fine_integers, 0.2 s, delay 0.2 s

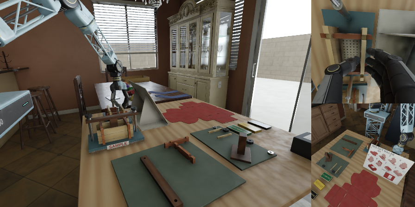R 602 533 110, 6 -1 -100, 100 -2 6, 14, tips 0 -20 177, 30 17 179, 0 17 178, -30 17 178. Base. Camera 411 -574 439, 37 88 -29, 92 -40 -4
60208,53320,10982,22033,21645,599,1380,0,-2024,17654,3034,1718,17863,0,1686,17794,-3034,1695,17802,0,0,0

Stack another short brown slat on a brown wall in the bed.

56966,49769,17584,22058,21670,581,4634,0,-3744,17572,3034,3519,17767,0,3581,17794,-3034,3590,17803,7,1,1
